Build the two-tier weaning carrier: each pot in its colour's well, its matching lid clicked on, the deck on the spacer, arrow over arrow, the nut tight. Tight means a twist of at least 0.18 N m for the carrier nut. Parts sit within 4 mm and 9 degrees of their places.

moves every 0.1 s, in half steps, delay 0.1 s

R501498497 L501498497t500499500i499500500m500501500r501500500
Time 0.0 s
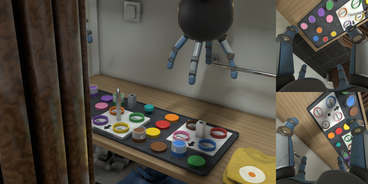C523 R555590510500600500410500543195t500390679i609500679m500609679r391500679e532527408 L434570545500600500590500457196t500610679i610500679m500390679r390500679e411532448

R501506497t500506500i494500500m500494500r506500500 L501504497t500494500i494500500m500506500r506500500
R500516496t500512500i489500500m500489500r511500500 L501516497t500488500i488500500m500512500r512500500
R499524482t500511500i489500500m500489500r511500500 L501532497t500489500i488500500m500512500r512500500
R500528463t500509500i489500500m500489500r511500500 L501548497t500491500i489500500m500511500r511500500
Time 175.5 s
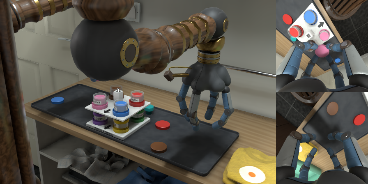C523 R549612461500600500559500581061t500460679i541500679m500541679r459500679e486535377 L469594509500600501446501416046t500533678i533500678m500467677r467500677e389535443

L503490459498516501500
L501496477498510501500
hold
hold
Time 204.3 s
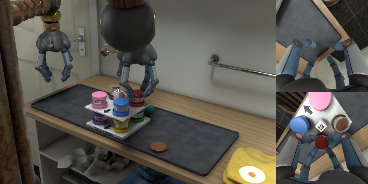C523 R501610510500600500559500581049t500465678i534500678m499534677r465500678e495532406 L421612554500600500442500419062t500541679i541500678m500460679r460500678e389535454

Ri502500499m500502499r498500499
Rt500498500i503500500m500503500r498500500
Rt500498501i503500501m500503502r497500501
Ri503500502m501504502
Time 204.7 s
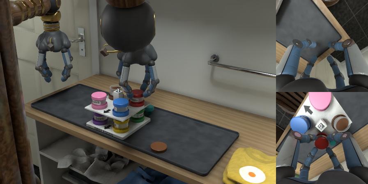C523 R501610510500600500559500581055t500462678i536500677m499536677r463500677e495532406 L421612554500600500441500419062t500541679i541500678m500460679r460500678e390535454

Ri503500501r497500501
Rt500499501i502500501
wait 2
R500486497
R500470497t500499499i501500500m500501500
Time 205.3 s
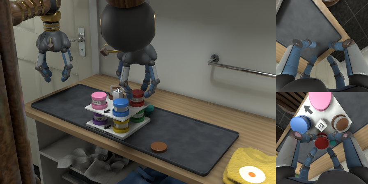C523 R501610510500600500559500581060t500460679i540500679m500539678r460500679e495532406 L421612554500600500441500419062t500541679i541500678m500460679r460500678e390535454

R503454493500504500500
R506446484500510500500t500499500
R518464456500518500500
R527492427500526500500
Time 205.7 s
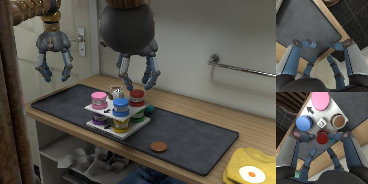C523 R502600508501600501563499577062t500459679i541500679m500540678r460500679e494533401 L421612554500600500441500419062t500541679i541500678m500460679r460500678e390535454

R530516415498528501500
R534530412498528501500
R533538415500528500500
R533538415499528498500
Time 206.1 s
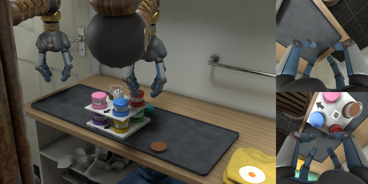C523 R509604490500600500579500562062t500459679i541500679m500540678r460500679e488535385 L421612553500600500441500419062t500541679i541500678m500460679r460500678e390535454

R532538416499528498500
R529542420500528500500
R523556432500528500500
R519568450499528498500
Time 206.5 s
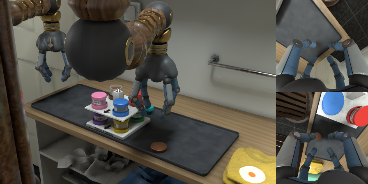C523 R517616471499600500591501541062t500459679i541500679m500540678r460500679e482535373 L421612554500600500442500419062t500541679i541500678m500460679r460500678e390535454

R509560471499522498500
R503540490502514499500
R499520498
R499506498
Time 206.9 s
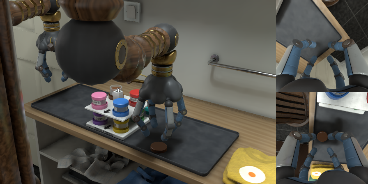C523 R518625467500600500595500530062t500459679i541500679m500540678r460500679e482535372 L421612554500600500442500419062t500541679i541500678m500460679r460500678e390535454

R499500498500500500500
hold
hold
hold
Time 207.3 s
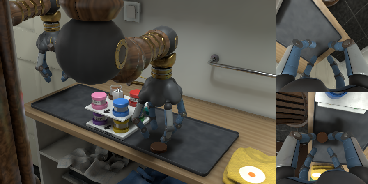C523 R518626467500600500596500530062t500459679i541500679m500540678r460500679e482535372 L421612554500600500441500419062t500541679i541500678m500460679r460500678e390535454

R500514500
R502530503
R502536503
R500534500
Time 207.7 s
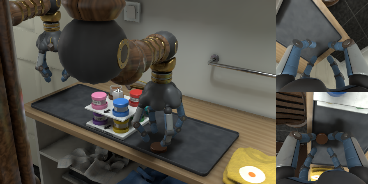C523 R518631468500600500596500530062t500459679i541500679m500540678r460500679e483535374 L421612554500600500441500419062t500541679i541500678m500460679r460500678e390535454

R499528496
R499522496
R502516499
R501512502
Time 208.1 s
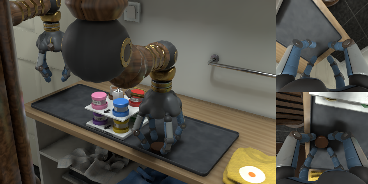C523 R518637468500600500596500530062t500459679i541500679m500540678r460500679e483535375 L421612554500600500441500419062t500541679i541500678m500460679r460500678e390535454

R501506502
hold
Rr499501500
hold
Rt500503500i498500500m500498500r502501500
Rt500508500i492500500m500493500r508500500
Rt500503500i499500500m500499500r501500500
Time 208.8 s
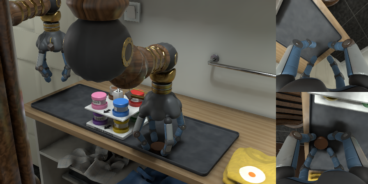C523 R518638468499600500595501530058t500460679i538500679m500538679r461500679e484535375 L421612554500600500441500419062t500541679i541500678m500460679r460500678e390534454

Rt500505498i494500498m500495498r505500498
Rt500508497i490500496m500490496r510500496
Rt500510497i488500496m500488496r512500496
Rt500507498
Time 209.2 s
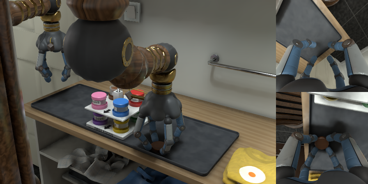C523 R518638469500600500596500530046t500466678i533500677m500532677r467500677e484535376 L421612554500600500442500419062t500541679i541500678m500460679r460500678e390535454

hold
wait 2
R500488497
R500472497
R500452497500496500500
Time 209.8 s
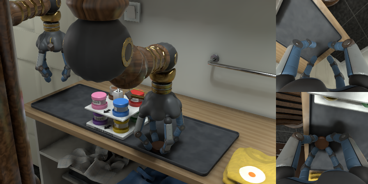C523 R518636469500600500596500530046t500467678i533500677m500532677r467500677e483535374 L421612554500600500441500419062t500541679i541500678m500460679r460500678e390535454

R499434498500492500500
R495418503500486500500
R491410509499480498500
R481412525497480500500
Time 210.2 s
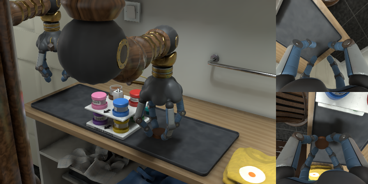C523 R518620469500600501593499538046t500467678i533500677m500532677r467500677e482535372 L421612554500600500441500419062t500541679i541500678m500460679r460500678e390535454

R470424544498480501500
R461442562498478501500
R450458572498478501500
R449468577500480500500
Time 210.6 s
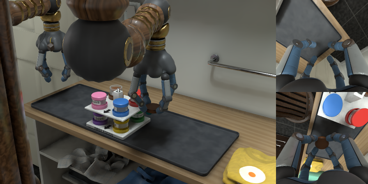C523 R511605480500600500585500552046t500467678i533500677m500532677r467500677e486535381 L421612554500600500442500419062t500541679i541500678m500460679r460500678e390535454

R448476579500480500500
R445476578501478502500
R447474577501478502500
R448476576501480502500
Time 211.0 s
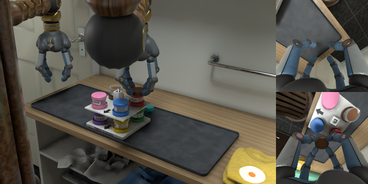C523 R497599501501600500574500567046t500467678i533500677m500532677r467500677e492534396 L421612554500600500441500419062t500541679i541500678m500460679r460500678e390535454

R447476577501480502500
R448476579501478502500
R450478575501480502500e520476584
R462484557501484502500
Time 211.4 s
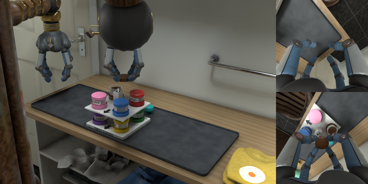C523 R487595516501600499564500577046t500467678i533500677m500532677r467500677e495530415 L421612554500600500441500419062t500541679i541500678m500460679r460500678e390535454

R478492535501490502500
R488496514
R497498500
R500498497503498500500
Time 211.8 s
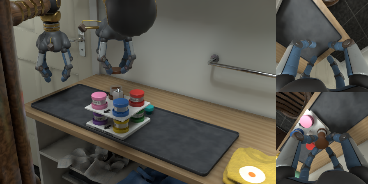C523 R482594524501600499559500581046t500467678i533500677m500532677r467500677e496528420 L421612554500600500441500419062t500541679i541500678m500460679r460500678e389535454

hold
hold
R501516494507500503500
R502534489512500504500r509499497
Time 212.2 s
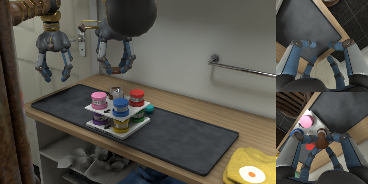C523 R482594524500600501558499581046t500467678i533500677m500532677r467500677e496528419 L421612554500600500441500419062t500541679i541500678m500460679r460500678e390535454

R503548483515502504500
R502554486517502503500
R501546492
R502530496504500499500
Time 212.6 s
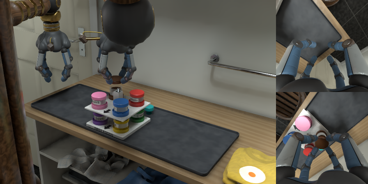C523 R482605522498599511559493580046t500467678i533500677m500532677r467500678e494531410 L421612554500600500442500419062t500541679i541500678m500460679r460500678e389535454

R500514507
R496508512500500500500
R496506512489500498500
R497504507478498496500
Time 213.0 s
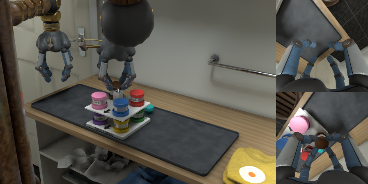C523 R482609524498599510559493580046t500467678i533500677m500532677r467500678e495530415 L421612554500600500441500419062t500541679i541500678m500460679r460500678e390535454

R500500503483498497500
hold
hold
R502498496
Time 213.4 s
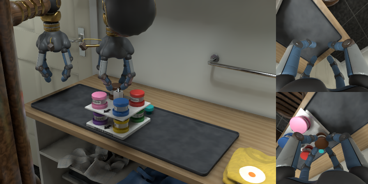C523 R482609525500600500558500581046t500467678i532500677m500532677r467500678e496527421 L421612554500600500441500419062t500541679i541500678m500460679r460500678e389535454

Rt500508497i489500495m500490496r512499495
R501502494t500513494i481500491m500482492r520499491
R501504492t500516493i478500489m500479490r523499489
R501508492t500515492r523499488
